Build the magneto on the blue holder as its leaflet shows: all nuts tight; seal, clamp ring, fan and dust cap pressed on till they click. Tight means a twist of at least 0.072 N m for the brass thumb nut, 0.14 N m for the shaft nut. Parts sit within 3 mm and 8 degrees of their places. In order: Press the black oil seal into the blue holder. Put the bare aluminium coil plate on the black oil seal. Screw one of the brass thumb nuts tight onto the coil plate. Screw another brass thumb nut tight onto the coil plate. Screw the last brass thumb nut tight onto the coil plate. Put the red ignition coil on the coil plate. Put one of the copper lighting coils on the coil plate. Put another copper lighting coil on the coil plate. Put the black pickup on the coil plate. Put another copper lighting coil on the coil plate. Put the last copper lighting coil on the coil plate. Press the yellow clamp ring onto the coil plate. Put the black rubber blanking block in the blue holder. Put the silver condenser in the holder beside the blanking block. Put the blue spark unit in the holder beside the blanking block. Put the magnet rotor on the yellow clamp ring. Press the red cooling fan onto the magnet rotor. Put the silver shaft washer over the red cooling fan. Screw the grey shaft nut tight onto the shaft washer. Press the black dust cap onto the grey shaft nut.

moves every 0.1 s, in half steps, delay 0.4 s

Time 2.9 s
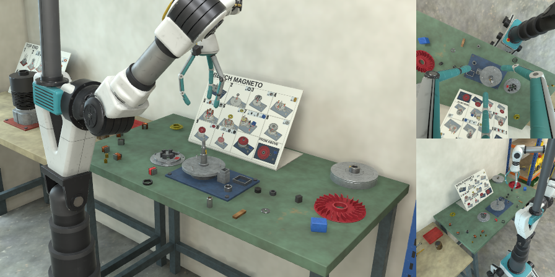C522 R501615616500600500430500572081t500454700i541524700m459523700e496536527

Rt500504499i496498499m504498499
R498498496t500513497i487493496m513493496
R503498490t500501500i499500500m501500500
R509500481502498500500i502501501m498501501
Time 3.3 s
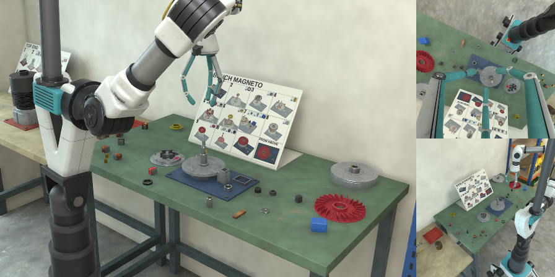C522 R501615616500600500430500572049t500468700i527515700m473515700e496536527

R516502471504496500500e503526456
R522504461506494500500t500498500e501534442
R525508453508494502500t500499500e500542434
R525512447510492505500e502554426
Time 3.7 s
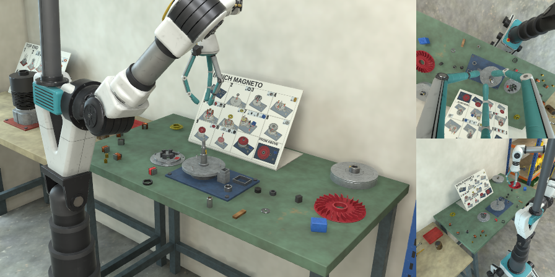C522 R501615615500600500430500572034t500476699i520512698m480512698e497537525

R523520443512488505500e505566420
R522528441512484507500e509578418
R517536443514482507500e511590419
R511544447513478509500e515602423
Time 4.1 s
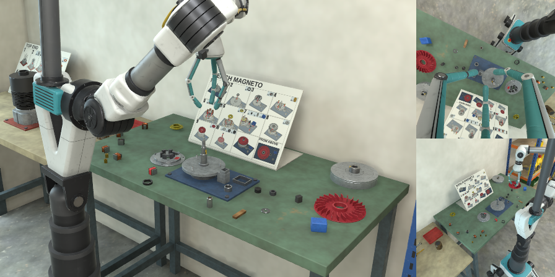C522 R505616610499600504428497570043t500472699i524514700m475514700e497541518

R503554456515472509500e518614429
R494562468517464509500e522624439
R483568481519458509500e527634452
R472572496521452509500e534642468
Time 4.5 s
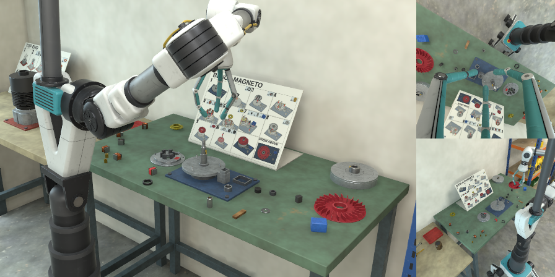C522 R509620600494599511423489563044t500472700i525514700m475514700e498553505

R461574514522446507500e543646487
R450574531524438505500e550650507
R439570546524432503500e556644531
R428564560524426499500
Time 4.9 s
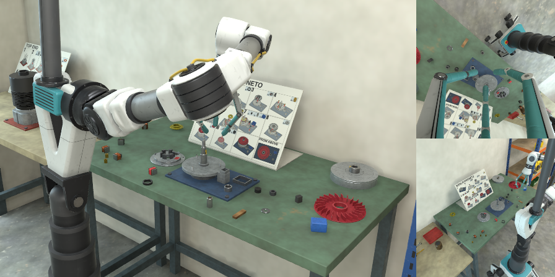C522 R508632594484596521412476542044t500472700i525514700m475514700e502579492

R420558567524420495500e560612572
R411550573524416493500e557588582
R405542574525412489500e556558596
R399536574525408485500e557550612
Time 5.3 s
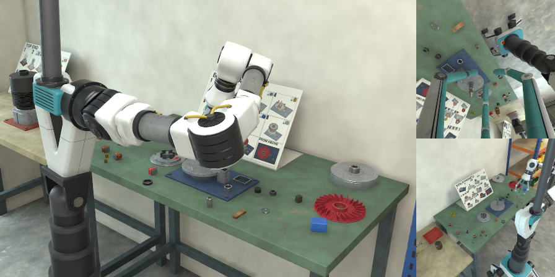C522 R501643598473593526405470510044t500472700i525514700m475514700e509599494

R402530566521410481500e555536620
R404526556519410479500e549520623
R407522547518412475500e542504627
R416520537516414473500e537490622
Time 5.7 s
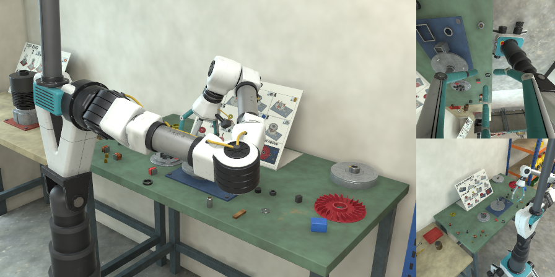C522 R486653609464590524411475461044t500472700i525514700m475514700e521618510

R424520527514416473500e527476622
R435520520510420471500e523466614
R445520515508424470500e513458611
R455518509506430470500e508454601
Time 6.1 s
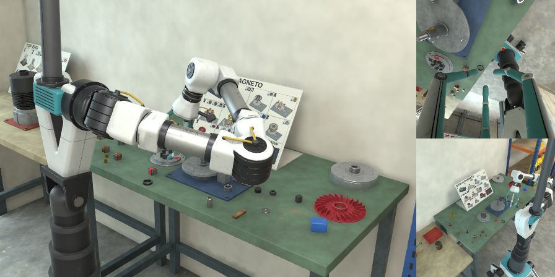C522 R469659619465593514448493415044t500472700i525514700m475514700e532623539

R464516504504438472500e503454588
R474514500502444474500e500452574
R480512497499452476500e498452562
R488512497499458478500e495458552
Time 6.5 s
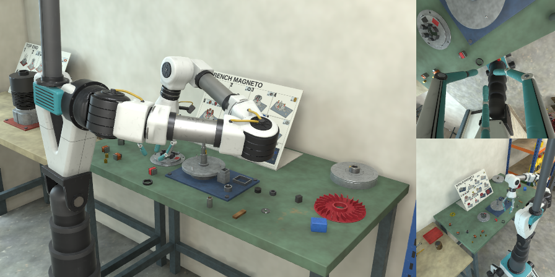C522 R459663622477597506493504400044t500472700i525514700m475514700e535616561

R490510497499466482500e493466542
R494506498499474486500e494474528
R496504498499482490500
R496500498500490494500
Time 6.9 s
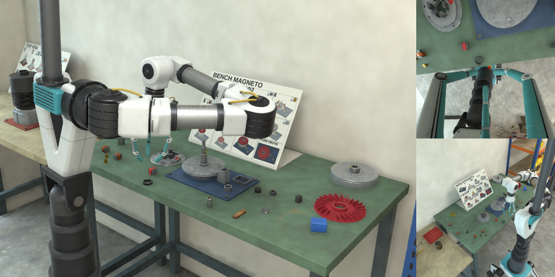C522 R456666622491600501526503403044t500472700i525514700m475514700e534608575

R496500500
hold
hold
R495502510
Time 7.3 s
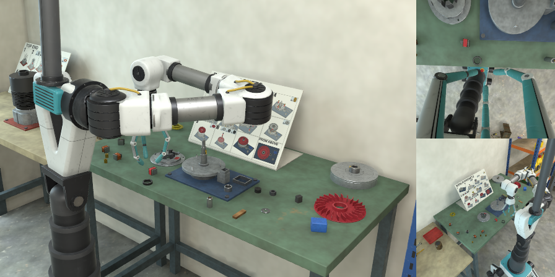C522 R456667622499600500539500408044t500472700i525514700m475514700e533604580

R493510522
R488544539
R485580549
R485600545e490558529
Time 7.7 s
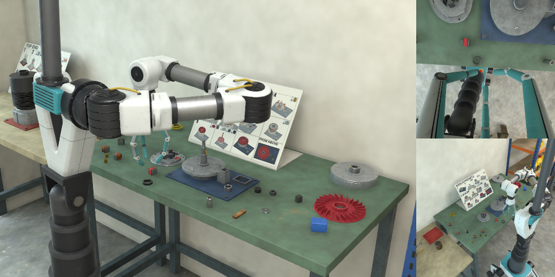C522 R456667622500600500541500409044t500472700i525514700m475514700e533604581

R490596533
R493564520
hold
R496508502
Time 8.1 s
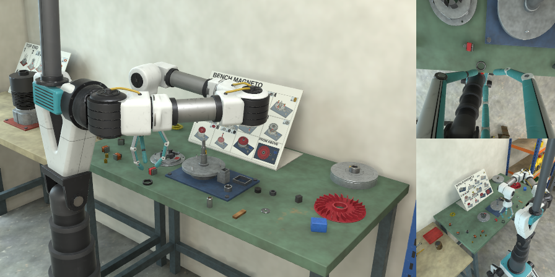C522 R454676628500600500541500409044t500472700i525514700m475514700e532608585

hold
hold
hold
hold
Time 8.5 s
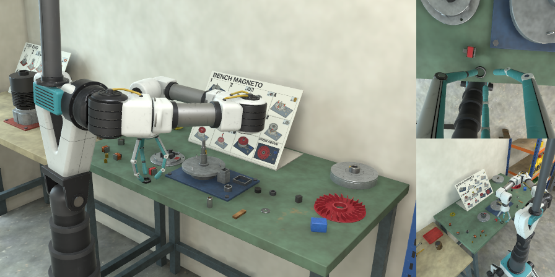C522 R453687632500600500541500409044t500472700i525514700m475514700e530615589

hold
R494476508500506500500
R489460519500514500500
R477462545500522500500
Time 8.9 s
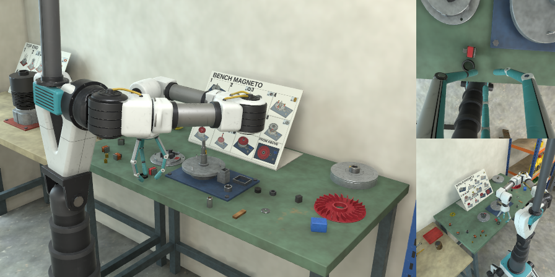C522 R453687632500600500541500409044t500472700i525514700m475514700e530616589

R468482564498526500500
R470512562498526498500
R477534545500522498500
R487534523
R494518508502506500500
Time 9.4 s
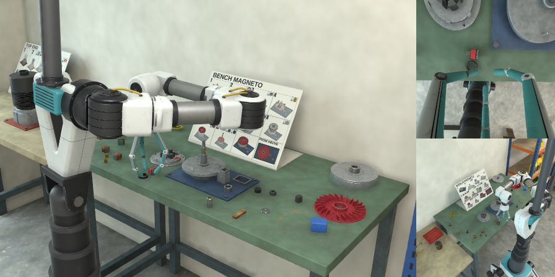C522 R451682636500600500533500406044t500472700i525514700m475514700e528613595

hold
hold
hold
R494508500
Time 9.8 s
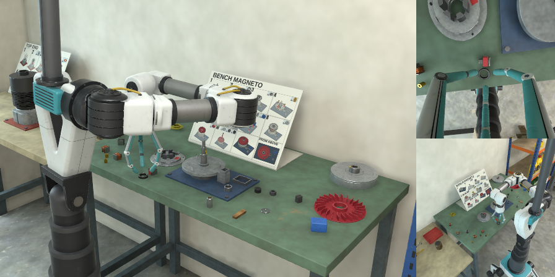C522 R448686643500600500522499402044t500472700i525514700m475514700e525616601

R492518502
R494524502
R496522502
R496516500
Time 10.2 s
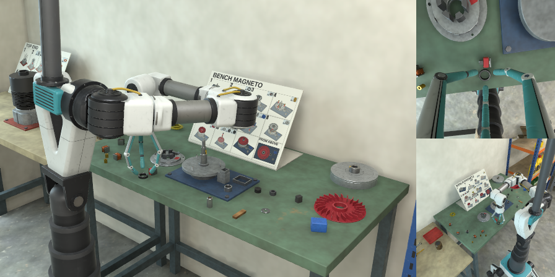C522 R448687643500600500522500402044t500472700i525514700m475514700e525617601

R496512498
R498508500
hold
hold
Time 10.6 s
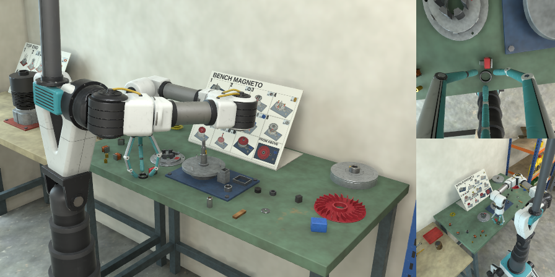C522 R448691644500600500522500402044t500472700i525514700m475514700e525619601

R498502500t500503500i498499500m502499500
R498498500t500505500i496498500m504498500
hold
Rt500505500i496498500m504498500
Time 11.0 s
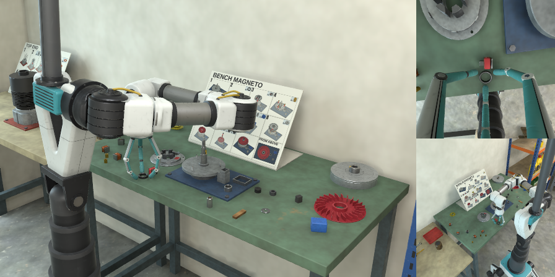C522 R448691644500600500522500402044t500472699i525514699m476514699e525619601

Rt500505500i496498500m504498500
Rt500505500i496498500
Rt500505500i496498500m504498500
Rt500503499i497498499m503498499
Rt500507498i490494497m510494497
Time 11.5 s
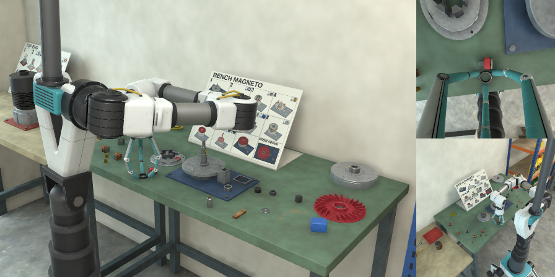C522 R448691644500600500522500402033t500478699i520512699m480512699e525619601

Rt500512495i484490494m516490494
R498500500t500513495i483490493m517490493
Rm517490494
hold
Ri484490494
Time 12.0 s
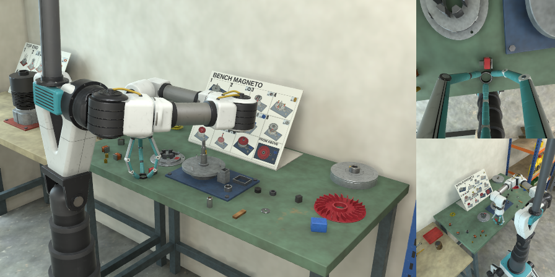C522 R448691643500600500522500402029t500480699i518511699m482511699e525619601

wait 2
R504466500
R516432501
R546400503
R576390505
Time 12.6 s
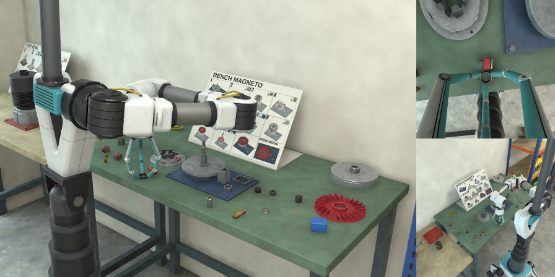C522 R448691643500600500522500402027t500481698i518511699m482511699e525619601

R602390506e538434406
R616396507
R622400507
R626404508
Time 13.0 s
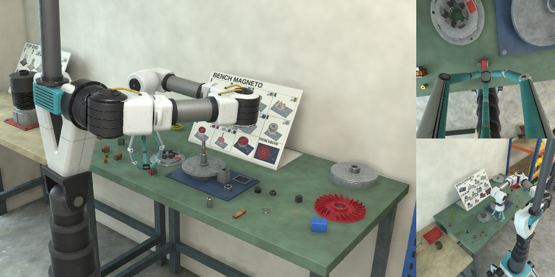C522 R455678644500600500522500402027t500481698i518511699m482511699e528611596

R630416508
R632434508
R618470505
R596506506
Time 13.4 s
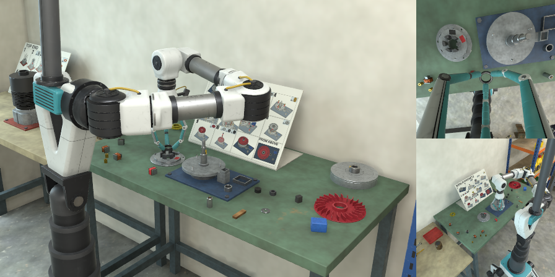C522 R473663645500600500522500402027t500481698i518511699m482511699e532604583

R558530503
R526540502
R506540500
R496538500
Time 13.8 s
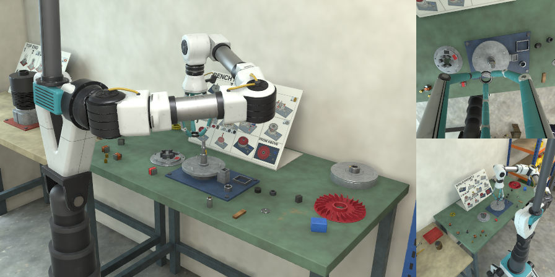C522 R496654646499600500522500402027t500481698i518511699m482511699e535600569

R496526500
hold
hold
hold
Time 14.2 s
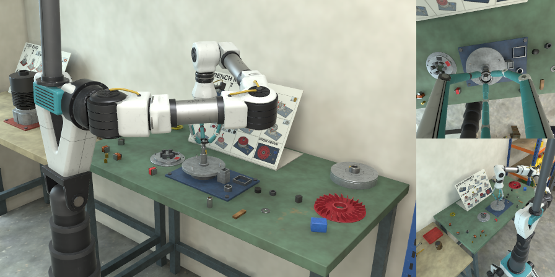C522 R500661646500600500522500402027t500481698i518511699m482511699e535604567

R496504502
R494510502
R494518502
R496524500t500511497i483491494m517491494
R498528500
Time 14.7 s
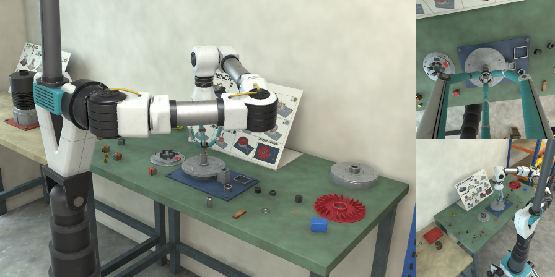C522 R500663646500600500522500402027t500481698i518511699m482511699e535605567

R498528500
R496522500
R496518500
R496518500
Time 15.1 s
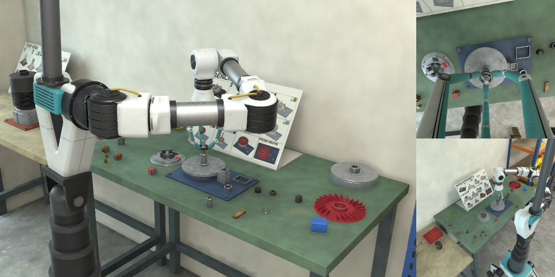C522 R500666647500600500522500402027t500481698i518511699m482511699e535606567

R498522500e500506492
R498524500
R498524500
R496524500
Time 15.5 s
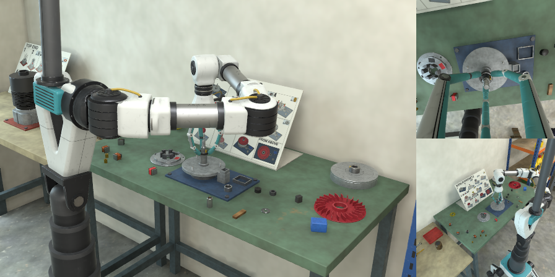C522 R500671647500600500522500402027t500481698i518511699m482511699e535609566

R496526500
R498522500
R498516500
R498510500
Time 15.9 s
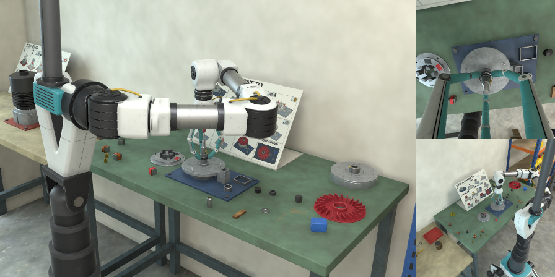C522 R500674647500600500522500402027t500481698i518511699m482511699e535609566

R498510500
hold
hold
hold
